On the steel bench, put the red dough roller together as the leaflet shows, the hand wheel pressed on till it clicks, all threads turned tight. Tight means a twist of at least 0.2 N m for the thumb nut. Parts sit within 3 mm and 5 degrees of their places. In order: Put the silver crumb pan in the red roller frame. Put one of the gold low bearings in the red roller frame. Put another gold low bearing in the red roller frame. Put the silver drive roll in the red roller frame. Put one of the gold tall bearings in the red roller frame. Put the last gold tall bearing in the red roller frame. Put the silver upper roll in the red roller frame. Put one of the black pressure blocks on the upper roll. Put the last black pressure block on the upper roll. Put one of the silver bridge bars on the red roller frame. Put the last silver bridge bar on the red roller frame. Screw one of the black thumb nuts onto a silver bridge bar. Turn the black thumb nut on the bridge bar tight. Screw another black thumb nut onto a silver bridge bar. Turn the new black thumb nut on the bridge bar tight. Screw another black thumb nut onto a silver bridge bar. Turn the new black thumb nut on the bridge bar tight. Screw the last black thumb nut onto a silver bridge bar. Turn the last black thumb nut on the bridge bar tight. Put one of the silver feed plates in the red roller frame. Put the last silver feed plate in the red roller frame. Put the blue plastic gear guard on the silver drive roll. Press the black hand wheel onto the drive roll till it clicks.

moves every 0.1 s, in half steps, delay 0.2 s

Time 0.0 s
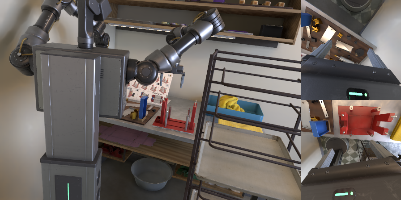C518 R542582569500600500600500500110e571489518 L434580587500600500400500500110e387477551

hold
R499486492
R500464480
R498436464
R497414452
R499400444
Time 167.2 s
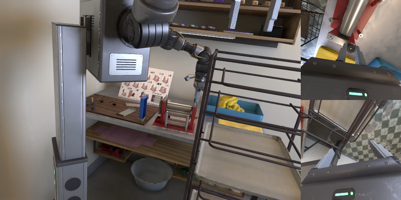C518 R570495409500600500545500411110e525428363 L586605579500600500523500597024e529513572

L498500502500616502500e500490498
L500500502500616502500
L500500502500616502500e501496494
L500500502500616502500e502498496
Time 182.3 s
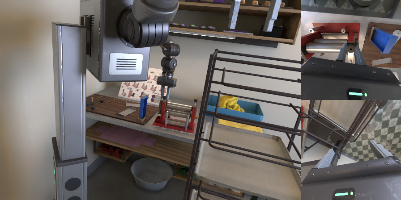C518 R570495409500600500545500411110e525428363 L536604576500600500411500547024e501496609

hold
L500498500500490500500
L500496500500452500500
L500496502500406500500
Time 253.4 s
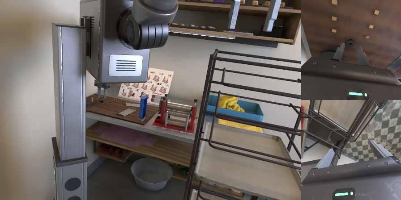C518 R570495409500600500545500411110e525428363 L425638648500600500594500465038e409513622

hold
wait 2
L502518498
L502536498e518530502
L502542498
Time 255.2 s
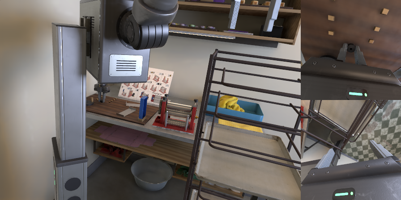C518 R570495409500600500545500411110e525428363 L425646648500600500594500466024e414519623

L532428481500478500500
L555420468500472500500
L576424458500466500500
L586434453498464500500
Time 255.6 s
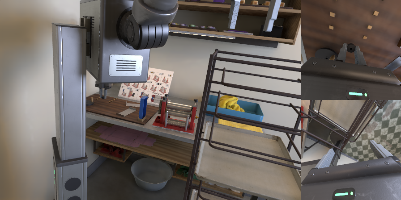C518 R570495409500600500545500411110e525428363 L431633645500600501598500478024e406511621

L594444451498464500500
L597448448498466500500
L599452446498466500500
L597456446498464500500
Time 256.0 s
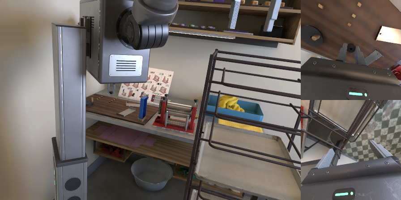C518 R570495409500600500545500411110e525428363 L451620634500600500600500505024e407508621

L599460444500464500500
L599462446500464500500
L599464446500466500500e580506520
L601464446498464500500
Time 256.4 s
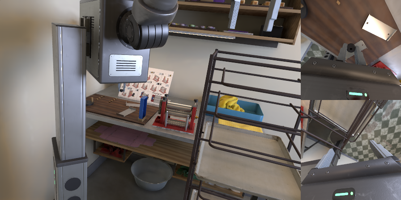C518 R570495409500600500545500411110e525428363 L471612623500600500596500529024e417511625

L601464446498464500500
L601466444498464500500
L603468444500464500500
L603470444500464500500e615492501
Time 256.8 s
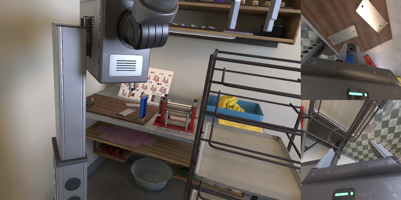C518 R570495409500600500545500411110e525428363 L488606614500600500587500549024e435512628

L603472444500464500500e624474494
L601472446500466500500e625466486
L601470444498466500500e624462478
L601472444498464500500e618466472
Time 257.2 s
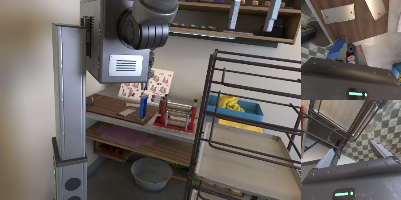C518 R570495409500600500545500411110e525428363 L511599602500600500571500571024e458508627

L601474446500464500500e613466465
L603474446500466500500e610470455
L603474446500466500500e604474452
L601478444500464500500e599478444
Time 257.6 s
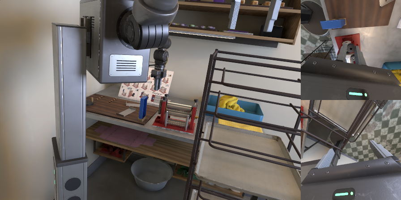C518 R570495409500600500545500411110e525428363 L529595592500600500554500584024e482501620

L601478444500464498500e596472436
L603478444500466498500
L605478443500466498500
L601484442500464500500e585490419
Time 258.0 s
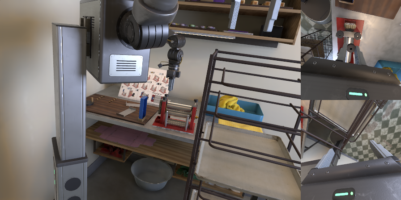C518 R570495409500600500545500411110e525428363 L550590582500600500532500595024e501496608

L601484444500466500500e582484412
L599484448502468498500e575490408
L592490453502470498500e566502411
L578498458500474498500
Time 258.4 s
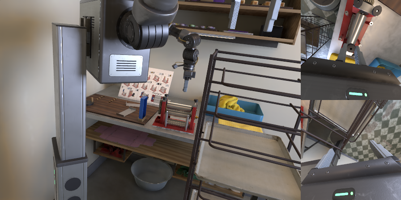C518 R570495409500600500545500411110e525428363 L570587571500600500509500600024e518495592

L553520471500482498500
L530540483500488500500
L512554495
L502550500
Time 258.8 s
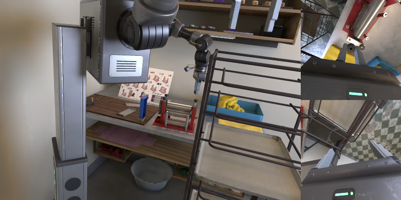C518 R570495409500600500545500411110e524428364 L582592564500600500494500600024e526499579

L498538502
L498524500
L500510500
hold
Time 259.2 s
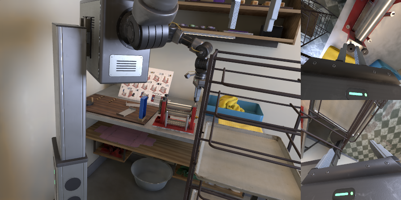C518 R570495410500600500545500411110e525429364 L582598564500600500494500600024e527505577

hold
hold
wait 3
L500506498
L500514498
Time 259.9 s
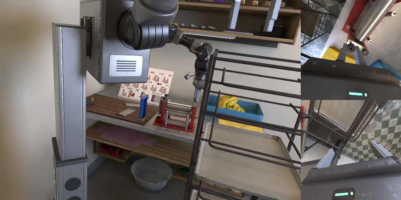C518 R570495409500600500545500411110e525429364 L582599564500600500494500600024e527505577

L500516498
L500512500
L500506500
hold
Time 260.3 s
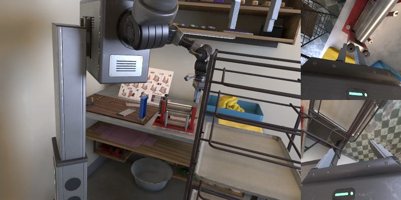C518 R570495409500600500545500411110e525429364 L582601564500600500494500600024e528507576

hold
L500504498
L500508500
L500512500
L500510500500506500500
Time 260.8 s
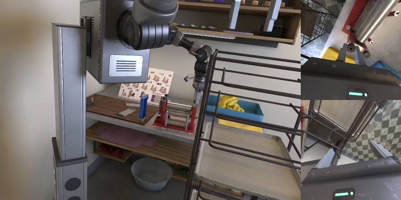C518 R570495409500600500545500411110e525429364 L582603564500600500494500600024e528508576

L500506500500544500500
L500502500500588500500
L500502500500614500500e505470489
L500502500500620500500
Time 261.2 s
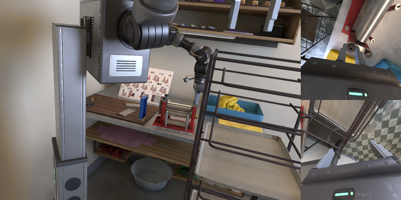C518 R570495409500600500545500411110e525428364 L582603564500600500523500597024e528507575

L500502500502620500500e502488496
L500502500502620500500e500500500
L500502502500622500500e498504502
L500502502500622500500e498502500
